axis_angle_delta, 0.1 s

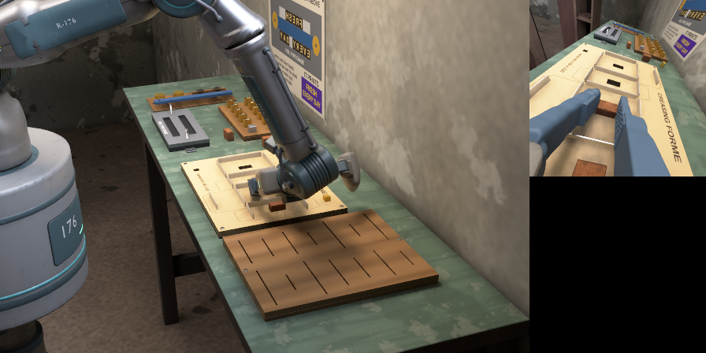R 516 206 17, -37 79 -49, 91 42 1, 29. Base. Camera 681 -1115 651, -12 90 -42, 99 12 -3

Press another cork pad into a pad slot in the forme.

position: 0.0 0.0 0.0; rotation: -0.43 -0.81 -0.41 0.1; gripper: 0.0
base: 0.0 0.0 0.0
